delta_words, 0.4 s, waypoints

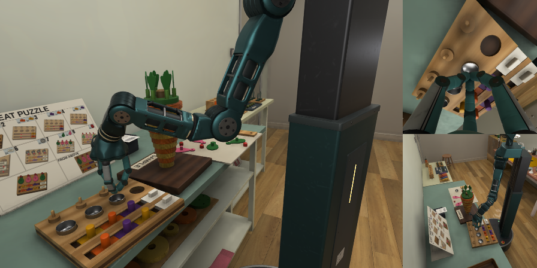R -256 350 628, 0 100 0, 89 0 -45, 1, tips 0 -9 153, 8 4 153, -8 5 153. Base. Camera 1185, -1 30 95, 100 3 0

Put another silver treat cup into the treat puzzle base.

R down 6 open 49t500474499i522513499m478513499 B500500500
